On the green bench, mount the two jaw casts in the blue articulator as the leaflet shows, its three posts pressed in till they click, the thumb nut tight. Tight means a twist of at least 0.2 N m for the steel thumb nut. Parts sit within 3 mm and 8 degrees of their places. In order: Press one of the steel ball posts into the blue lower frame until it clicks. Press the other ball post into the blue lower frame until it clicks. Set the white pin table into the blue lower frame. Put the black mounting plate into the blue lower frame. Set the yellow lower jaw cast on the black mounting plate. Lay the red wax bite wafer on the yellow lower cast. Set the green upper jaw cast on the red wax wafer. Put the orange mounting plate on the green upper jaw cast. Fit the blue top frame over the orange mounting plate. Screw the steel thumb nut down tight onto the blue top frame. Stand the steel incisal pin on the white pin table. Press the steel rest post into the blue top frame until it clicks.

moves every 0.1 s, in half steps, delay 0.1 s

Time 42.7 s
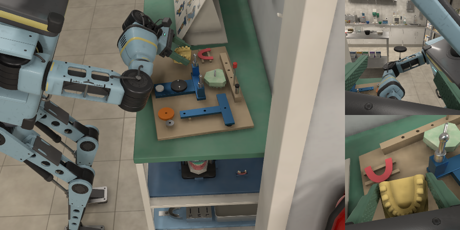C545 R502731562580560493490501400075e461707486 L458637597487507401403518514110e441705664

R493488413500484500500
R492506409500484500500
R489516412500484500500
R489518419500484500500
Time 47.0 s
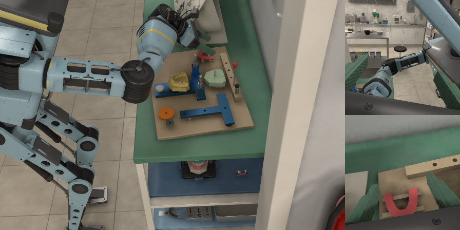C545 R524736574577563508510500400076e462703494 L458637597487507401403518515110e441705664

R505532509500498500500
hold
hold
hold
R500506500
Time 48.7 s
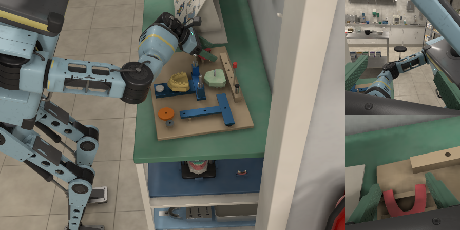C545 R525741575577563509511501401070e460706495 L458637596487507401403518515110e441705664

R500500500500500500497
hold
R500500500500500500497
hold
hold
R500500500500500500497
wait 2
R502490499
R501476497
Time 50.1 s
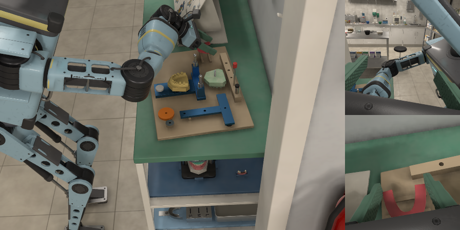C545 R523729573577563509511501401068e463700491 L458637597487507401403518514110e441705664

R464436437500500500500
R456454427500498500500
R452470417
R451486414
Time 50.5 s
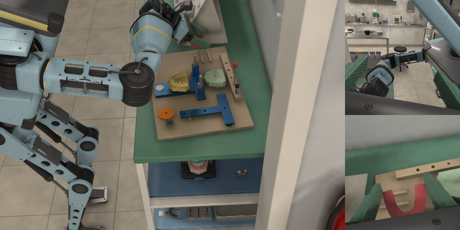C545 R515717559577563510512501401068e463696474 L458637596487507401403518514110e441705664

R449502414
R450518416499498503500
R454536421
R459550430
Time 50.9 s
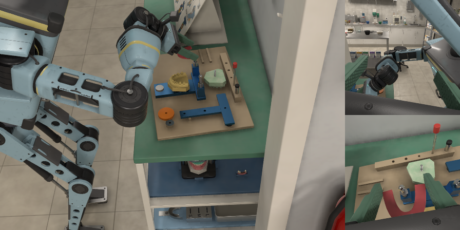C545 R505718540577563511513501401068e457698456 L458637597487507401403518514110e441705664

R472554455500500500500
R485548478
R493530492
R497510499
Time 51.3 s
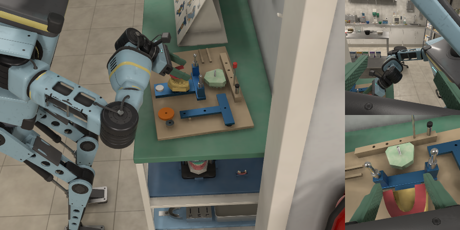C545 R499728532577563511513500401068e452703449 L458637596487507401403518514110e441705664

R500502500
hold
hold
R500504500
R500506500
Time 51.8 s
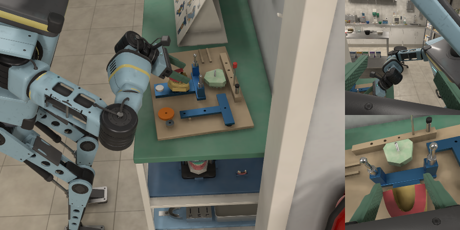C545 R499729532577563511513500401068e452704449 L458637596487507401403518515110e441705664

R502508499
R502506499
R500504500
hold
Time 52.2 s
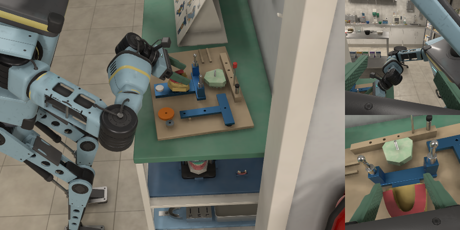C545 R500730532577563511513500401068e452704449 L458637596487507401403518514110e441705664

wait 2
R500502500500502500510
hold
R500502500500500500500
hold
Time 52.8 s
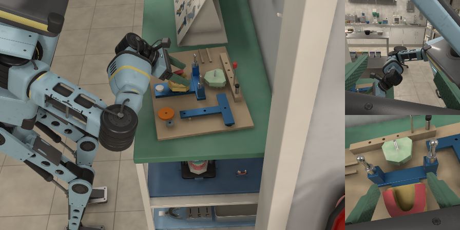C545 R500731532577563510513500401078e452704449 L458637596487507401403518515110e441705664

hold
hold
R500488500
R500472500
R505450502501500502500
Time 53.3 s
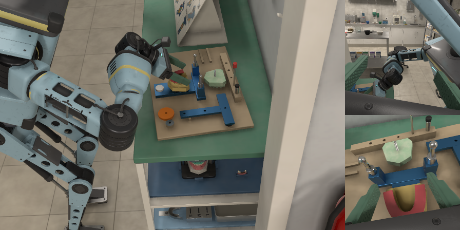C545 R499728532577563510513501401078e452703449 L458637596487507401403518515110e441705664

R516436503500500504500
R541440506499502513500
R566458510498502522512
R581486511496502529500
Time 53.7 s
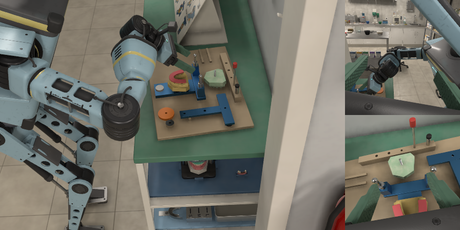C545 R508716533571570509512501401082e457695453 L458637596487507401403518515110e441705664

R583514512496502529500
R579536511497502527500
R572548510496502525500
R554548508499500520500
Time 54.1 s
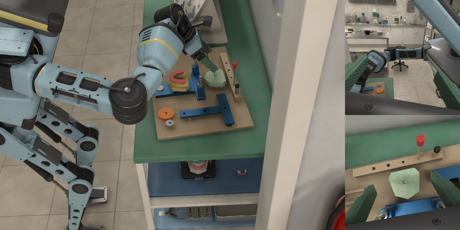C545 R524722536554584506510500401090e461693464 L458637596487507401403518515110e441705664

R532542505500500511500
R513526501500500504500
hold
hold
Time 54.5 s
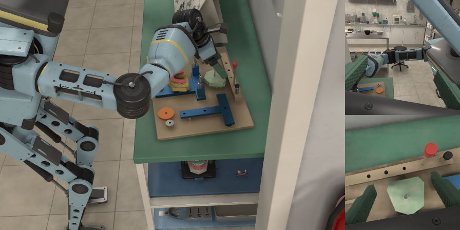C545 R529728536549587506511501401090e462694468 L458637596487507401403518515110e441705664

hold
R502522499
R502540499
R500542500
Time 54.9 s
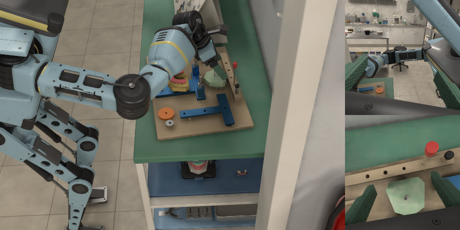C545 R529732536549587506511501401090e461696468 L458637596487507401403518514110e441705664

R500532500
R500528500
R500524500
R500516500
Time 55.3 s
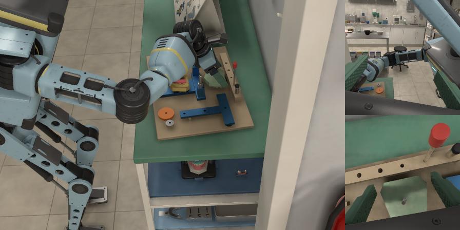C545 R529738536549587506511501401090e461700468 L458637596487507401403518514110e441705664

hold
hold
R500500500500502500460
R500500500500502500460
R500500500500500500460
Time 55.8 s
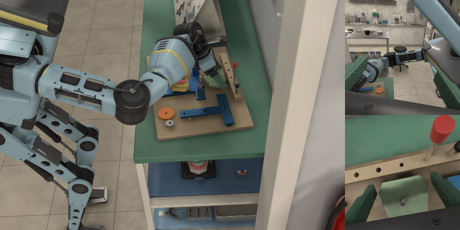C545 R529739536549587505510501400076e460700468 L458637596487507401403518515110e441705664

R500500500500500500490
R500500500500500500490
R500500500500500500490
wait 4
R500488500
R499474498
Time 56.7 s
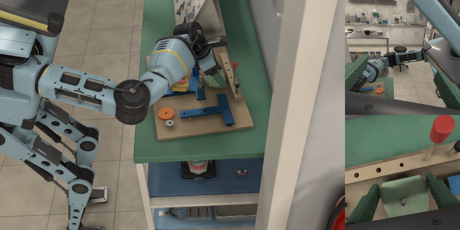C545 R529739536549587505510501400075e461700468 L458637596487507401403518515110e441705664

R495448498
R485428499
R467418497500498500500
R446424492498496501500
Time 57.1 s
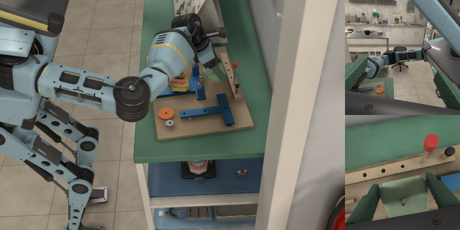C545 R527727536550587506510501401075e461694466 L458637596487507401403518515110e441705664

R426442489498496501500
R412466486500496500500
R407496485500496500500
R410518489501496502500
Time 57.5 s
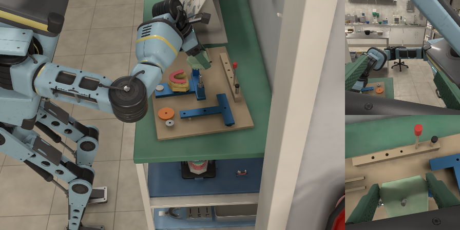C545 R510716533550586507513500401075e459692457 L458637597487507401403518515110e441705664

R435534492
R464540494499498503500
R484530497
hold
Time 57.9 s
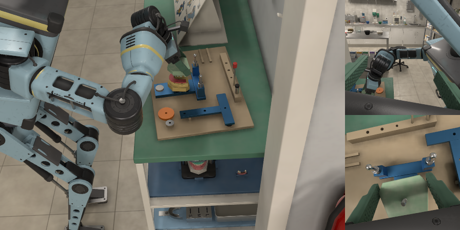C545 R499723532549587508515500401075e457696454 L458637596487507401403518515110e441705664

hold
hold
R501502502502500499500
R503504501504500500500
R500506500
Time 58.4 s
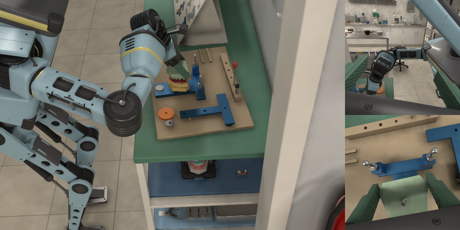C545 R498724532549587508515501401075e456697453 L458637596487507401403518514110e441705664

R500506500
hold
R500502500
hold
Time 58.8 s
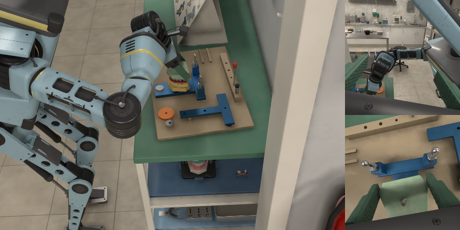C545 R499725532549587509515502401075e456697453 L458637596487507401403518514110e441705664

hold
R500502500500500500510
hold
hold
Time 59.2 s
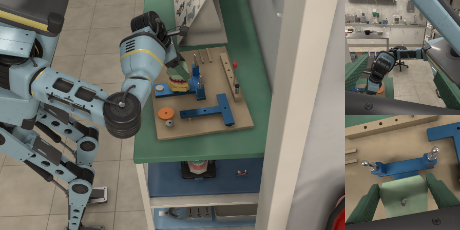C545 R499725532549587509515502401085e456697453 L458637596487507401403518514110e441705664

hold
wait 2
R500488500
R500472500
R499448496499502498500
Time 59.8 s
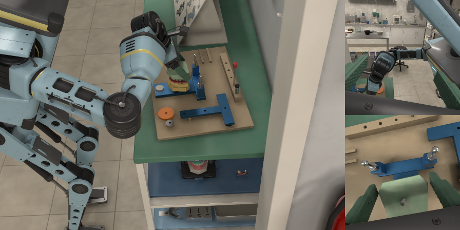C545 R499723532549587509515502401085e456696453 L458637596487507401403518515110e441705664

R497432491499506496500
R490432478497516493500e505448492
R484444463498526488481e500436483
R479470455496530484500e493446475
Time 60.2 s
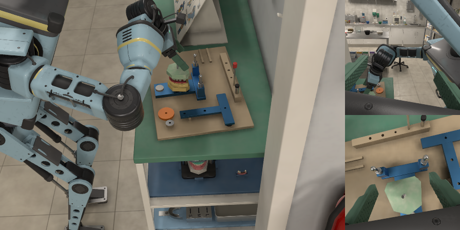C545 R496709527555584502504500400080e457685452 L458637597487507401403518515110e441705664

R478496453496530484500e490462474
R478516453496530484500e490466478
R476530451495530487500e490470480
R476538451494532485500e493470488
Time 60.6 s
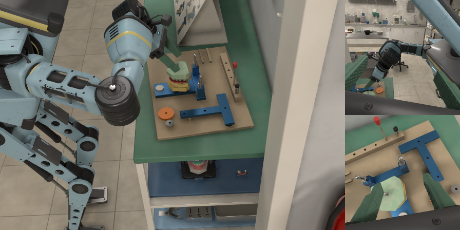C545 R492710518563577489484498401066e455678447 L458638596487507401403518515110e441705664

R476548451496532484500e495476493
R476558451496530484500e498478501
R474568452495530487500e505480513
R476576458495528487500e512484521
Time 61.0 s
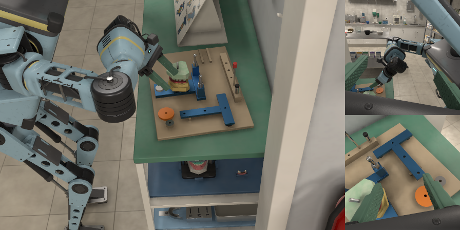C545 R486723506567568469459499409066e455673447 L458637596487507401403518514110e441705664

R478580463498524488500e514494533
R486570475499518492500e514508525
R493554486499510496500
R496530495
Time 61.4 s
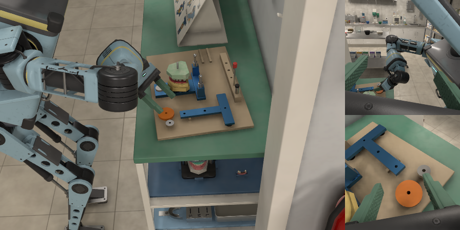C545 R483737501567563460448501415066e458674452 L458637596487507401403518514110e441705664

R497510499
hold
hold
R500506500
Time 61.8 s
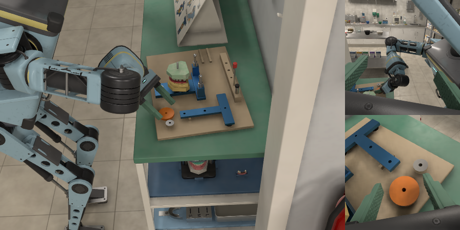C545 R483740501567562459447501415066e458675452 L458637596487507401403518514110e441705664

R502510499
R502512499
R500512500
hold
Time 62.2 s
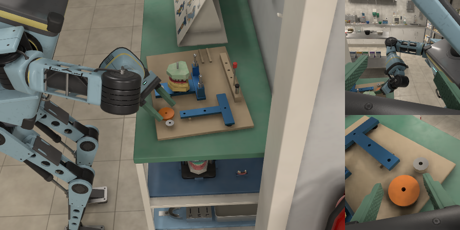C545 R483742500566563459447501415066e458677452 L458637596487507401403518514110e441705664

R500504500
R500502500500500500460
R500502500500500500460
R500500500500500500460
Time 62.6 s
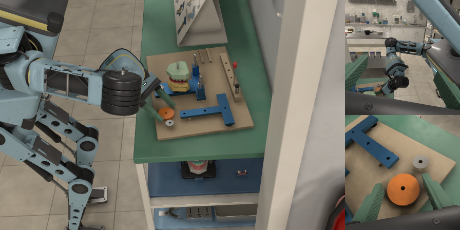C545 R483742500566562459447501415051e458677452 L458637596487507401403518514110e441705664

R500500500500500500460
R500500500500500500490
R500500500500500500490
R500500500500500500490
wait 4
R500488500
R501472502
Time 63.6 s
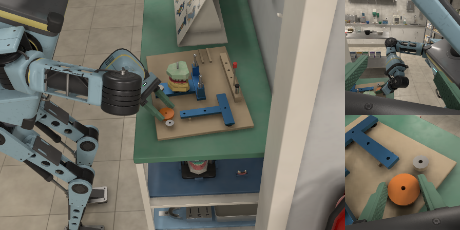C545 R483742500566562459447501415051e458677452 L458637596487507401403518515110e441705664

R503448509500492500500
R507430519500484500500
R513424529500476500500
R516432537500470500500
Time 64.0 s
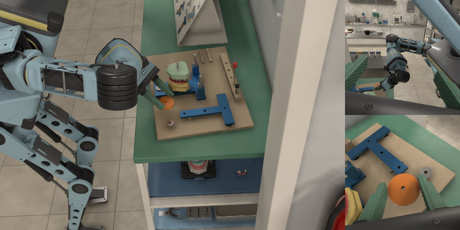C545 R485728504570562466457501410051e456668450 L458637596487507401403518515110e441705664

R517442541500464500500
R518450542500464500500e483456483
R516458543502464499500
R516464543502464499500
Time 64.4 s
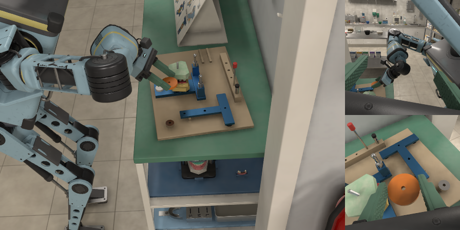C545 R489716514577563489485500401051e453659447 L458637596487507401403518515110e441705664

R516468543500464500500
R516472543500464500500
R513476542500464500500
R513480542502464499500
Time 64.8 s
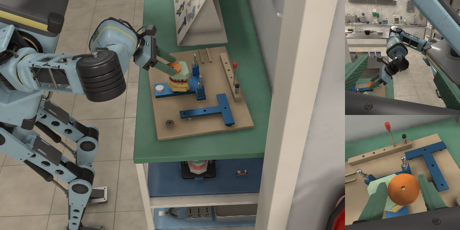C545 R492710524577563509512499401051e450656444 L458637596487507401403518515110e441705664

R513488540502464499500
R512496538500466500500
R509510531500474500500
R506520521500482500500
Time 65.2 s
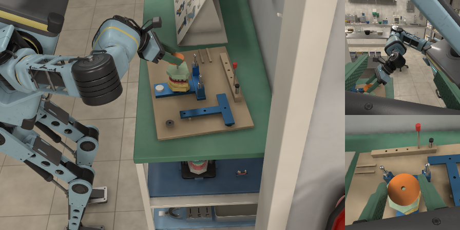C545 R494710531574563525532499405051e448657441 L458637596487507401403518514110e441705664

R502518510
hold
hold
hold
R502502499
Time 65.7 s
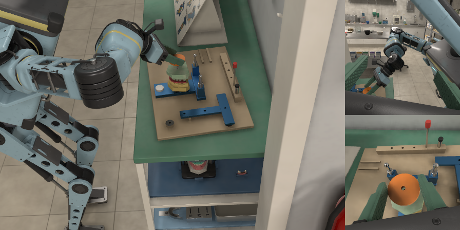C545 R494712532573563527536499407051e449659441 L458637596487507401403518514110e441705664

R502506499500498500500
R502508499
R500510500
R500510500
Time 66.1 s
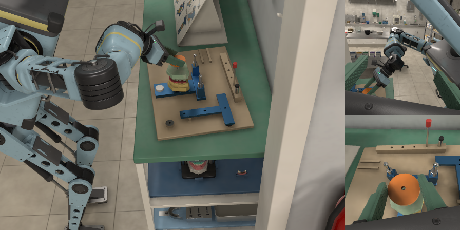C545 R495714532573563528537499407051e449660441 L458637596487507401403518514110e441705664

R500508500
hold
hold
hold
R500510500e502498506
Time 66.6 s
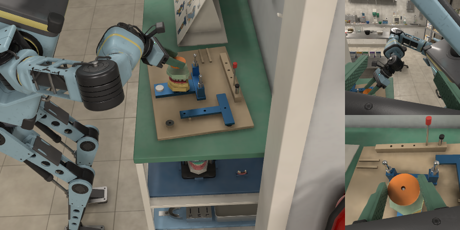C545 R495715532573563528536499407051e449661441 L458637596487507401403518514110e441705664

R500518500
R500520500
R500522500
R500518500
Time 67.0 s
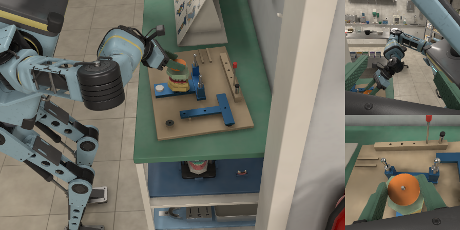C545 R495719532573563528536499407051e450662442 L458637596487507401403518514110e441705664

R500510500
hold
hold
hold
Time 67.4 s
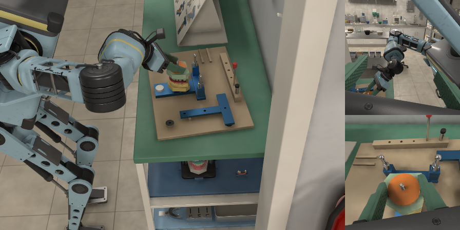C545 R495720532573562528536499407051e450663442 L458637596487507401403518515110e441705664

R500504500500500500510
hold
hold
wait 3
R500490500
